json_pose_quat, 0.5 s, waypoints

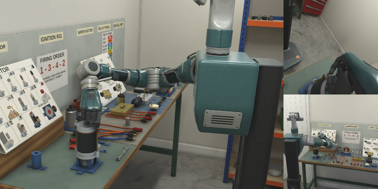R 461 -134 176, 0 -1 -100, -36 93 -1, 0, tips 17 34 107, 19 55 109, 7 44 68, -10 41 60, -21 40 55. Base. Camera 158 1017 656, 11 -95 -28, -99 -13 4
{"arm": {"position": [0.461, -0.134, 0.176], "rotation": [0.002, 0.182, -0.983, 0.006], "gripper": 0.000, "thumb": [0.017, 0.034, 0.107], "index": [0.019, 0.055, 0.109], "middle": [0.007, 0.044, 0.068], "ring": [-0.010, 0.041, 0.060], "little": [-0.021, 0.040, 0.055]}, "base": [0.000, 0.000, 0.000]}

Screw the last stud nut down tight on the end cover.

{"arm": {"position": [0.463, -0.138, 0.175], "rotation": [0.000, -0.310, -0.951, 0.005], "thumb": [0.019, 0.047, 0.100], "index": [0.022, 0.043, 0.100], "middle": [0.007, 0.044, 0.066], "ring": [-0.011, 0.042, 0.059], "little": [-0.022, 0.041, 0.052]}}
